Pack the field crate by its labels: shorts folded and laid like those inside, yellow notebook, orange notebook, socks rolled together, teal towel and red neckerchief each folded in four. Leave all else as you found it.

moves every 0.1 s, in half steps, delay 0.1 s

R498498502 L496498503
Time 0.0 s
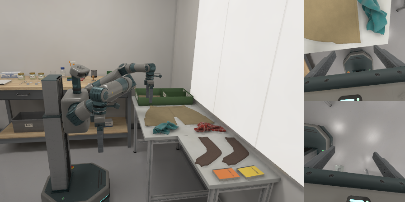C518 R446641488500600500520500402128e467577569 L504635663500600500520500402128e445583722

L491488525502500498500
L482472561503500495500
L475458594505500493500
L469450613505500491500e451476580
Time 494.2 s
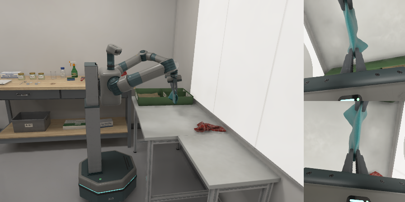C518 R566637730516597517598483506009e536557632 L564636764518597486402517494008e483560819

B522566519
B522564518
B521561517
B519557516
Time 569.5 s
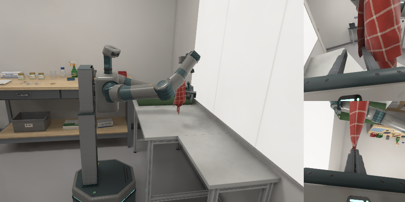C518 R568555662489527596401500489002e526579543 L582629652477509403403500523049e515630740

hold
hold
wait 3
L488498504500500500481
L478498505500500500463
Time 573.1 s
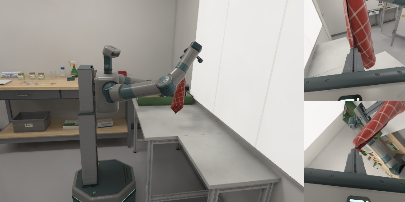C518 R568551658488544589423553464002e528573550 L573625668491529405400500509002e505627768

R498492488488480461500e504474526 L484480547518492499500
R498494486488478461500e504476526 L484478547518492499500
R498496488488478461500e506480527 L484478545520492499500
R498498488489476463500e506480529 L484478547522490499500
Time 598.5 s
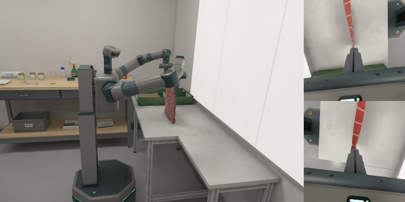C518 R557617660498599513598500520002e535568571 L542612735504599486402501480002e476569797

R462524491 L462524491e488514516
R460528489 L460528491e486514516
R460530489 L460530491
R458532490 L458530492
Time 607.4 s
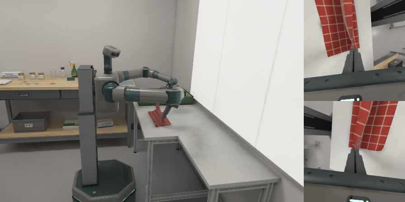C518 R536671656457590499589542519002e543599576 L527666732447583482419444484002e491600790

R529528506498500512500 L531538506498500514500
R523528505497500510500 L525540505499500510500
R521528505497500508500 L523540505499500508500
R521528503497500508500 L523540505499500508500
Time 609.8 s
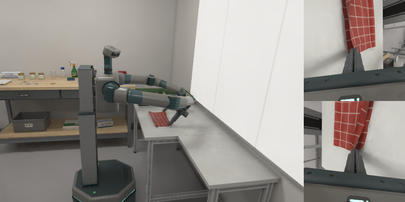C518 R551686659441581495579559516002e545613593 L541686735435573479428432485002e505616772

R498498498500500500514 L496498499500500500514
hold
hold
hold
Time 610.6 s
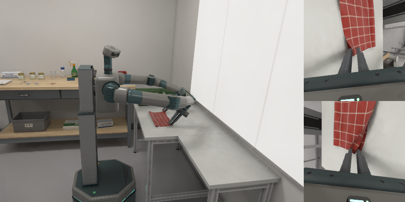C518 R552686660442581495580558516016e545613593 L542685735435573479428432485016e505615772

R531474506501500494500 L529476506503500490500
R529466506502500488500 L525470507503500481500
R525460505505500479500 L521460505507500475500
R523452505506500473500 L517452504507500467500
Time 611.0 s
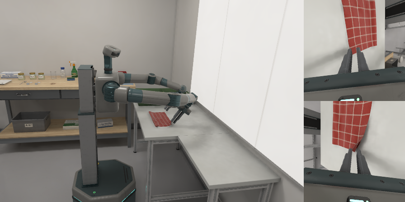C518 R557681661445584496582555517016e545610595 L547682736441578481423438484016e506611771

R521450503506500473500 L512448502507500465500
R521450505506500473500 L512448502507500465500
R521454505507500475500 L514452502507500467500
R514466502505500481500 L510466501505500475500
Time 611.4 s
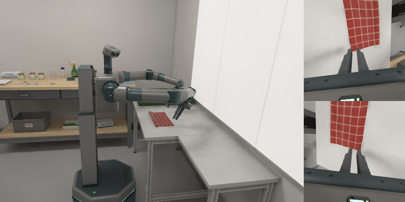C518 R561673661459591499590540519016e545602590 L549674737458589484412455482016e500603780

R506482501503500490500 Le490480512
Re501492504 L500492500
hold
hold
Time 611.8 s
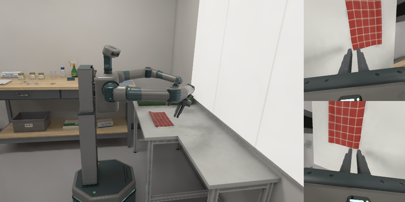C518 R563670662465594500592534519016e545598588 L550670737465593486409463482016e497598784

R498498498
R482496501500508498510 L501496494498506498510
R456494502501520494500 L509494489497518494500
R432490507501532490515 L514490482495530491520
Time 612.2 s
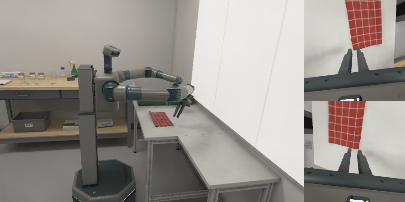C518 R562670662466594500593534517026e545598587 L551670737465593486409463483026e497597784

R420488509502538488500e491480449 L515488476494538489500
R419488513502542488510e490474455 L514488472494540489510
R419488515503542490500 L512490470494540489500
R420488519501542490510 L510490468492540489510
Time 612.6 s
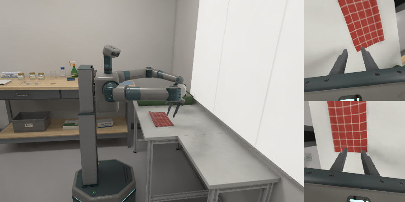C518 R549669664474596508596527497046e543594579 L553669733468594489405468504046e499597781

R424488521501542490500 L507488467492540487500
R425488525501542490510 L505488463492540487510
R429488526503542490500 L501488462492540487500
R433490528503542490504 L498488458492540489504e510492484
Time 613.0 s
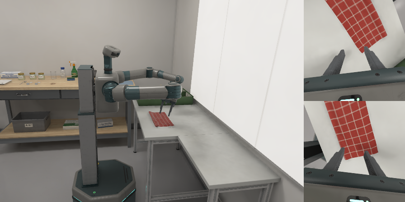C518 R537667668483598513594520473066e542589575 L555667728473596492407476527066e501597779

R437490529503542490500 L496488456492540489500
R440490531500542488500 L492488457494540487500
R442488530500542488500e500462544 L488490457494540487500
R446488532500542488500e501460548 L484490458492540487500
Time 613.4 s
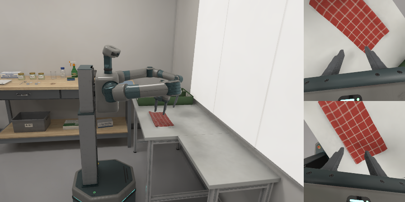C518 R526666674495598517585513449070e542582580 L554665720479598495416484552070e502595777

R448488532503542490500e498462557 L482490456492540489500
R456496530501540490500 L482496458493540491500
R468508531499538492500 L486508460493538493500
R478520531497536494500 L490518461494536497500
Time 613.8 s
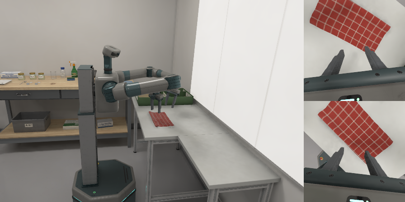C518 R519665678504598517573509432070e541577588 L552665713483598495427491568070e502595776

R484526532497536496500 L491526463494534499500
R488528530497536496500 L489528463496534499500
R490528528497536496500 L485528464496534499500
R492528527497534496500 L483528466495534497500e512516482
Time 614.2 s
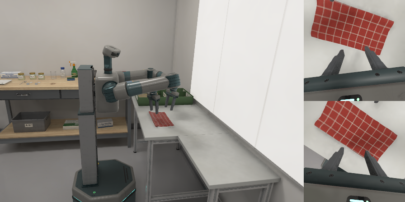C518 R517670684510599513555505417070e542577602 L550670707483598495445494583070e505599773

R494528527495534497500e500516561 L483528466494536497500
R498528527495534497500e498514561 L481528468494536499500
R500528526497536496500e496512561 L479526469494534499500
R499530522497536496500 L476528471496534499500
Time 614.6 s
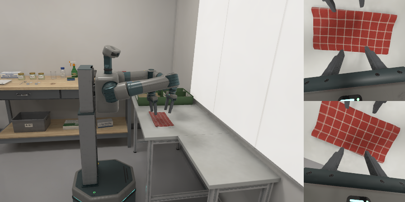C518 R516674689514599509540502408070e542579610 L548674702483598496461497592070e506600771

R501530520497536496500 L474530473496534499500
R502522516497528496500 L479522479496530499500
L486514486
hold
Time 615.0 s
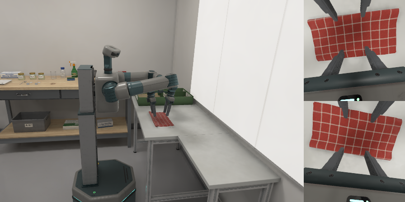C518 R517679692517599504522500402070e541581619 L544679698483598497478500598070e507604770

R498500500500502500500
hold
hold
R498532498 L498532498
R498562498 L498560498
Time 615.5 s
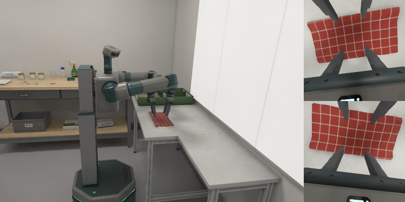C518 R517679692517599503520500402070e541582620 L543679698483598496480500598070e507604770

R498566498 L498566500
R500546500 L500546500
R500526498 L500526498
R498516498 L498516498
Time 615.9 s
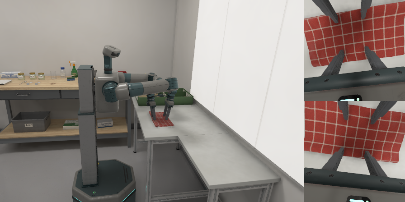C518 R517688692517599503520500402070e542589621 L544688698482598496480500598070e507610769

R498510498 L498510498
R498508498
hold
hold
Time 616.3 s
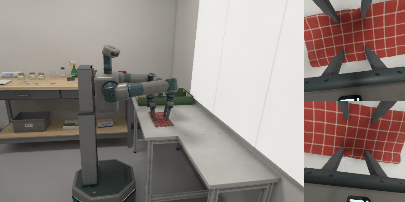C518 R517690692517598504520500402070e542590622 L544689698483599497480500598070e507611769

R498508498500500500490 L498508498500500500490
R498506498500500500490 L498506498500500500490
R498506498500500500490 L496506499500500500490
L496506501500500500490
hold
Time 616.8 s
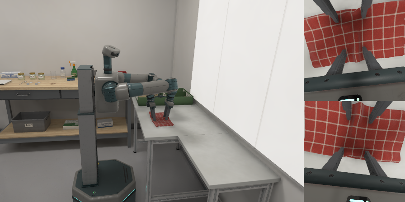C518 R517690692518598504520500402070e542590622 L544689698484599497480500598055e507611769

R498506498500500500490
hold
hold
hold
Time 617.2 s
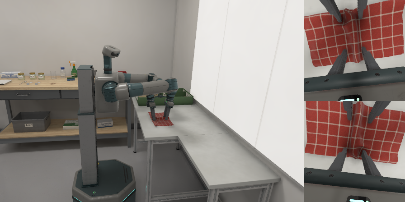C518 R517690692518598504520500402050e542590622 L544689698484599497480500598050e507611769

R500506498500500502490 L496506501500500502490
hold
hold
hold
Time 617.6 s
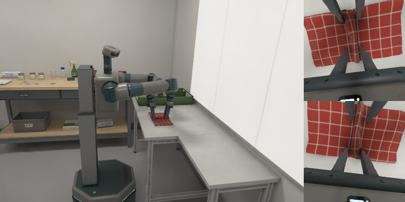C518 R517690692517598504520500402040e542590621 L544689698484599497480500598040e507611769

hold
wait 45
R498506498500500500490 L498506500500500500490
hold
hold
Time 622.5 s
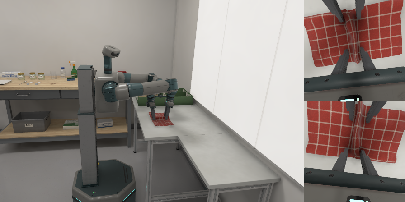C518 R517690692517599504520500402030e543590621 L544689698484599497480500598030e507611769

R500506498500500500497
hold
hold
R498506498500500500492 L498506500500500502490
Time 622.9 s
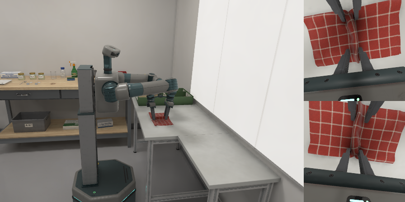C518 R517690692517599504520500402028e543590621 L544689698484599497480500598030e507611769

hold
hold
hold
R500506498500500500490 L498506498500500500490
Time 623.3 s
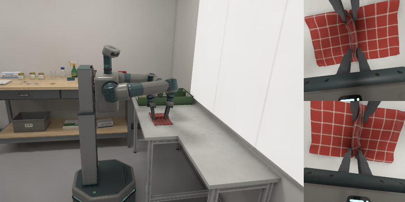C518 R517690692517598504520500402020e543590621 L544689698483599497480500598020e507611769

R500506498500500500490 L498506498500500500490
R500506498500500500495 L496506501500500500495
R498506498500500500495 L496506501500500500495
R498506498
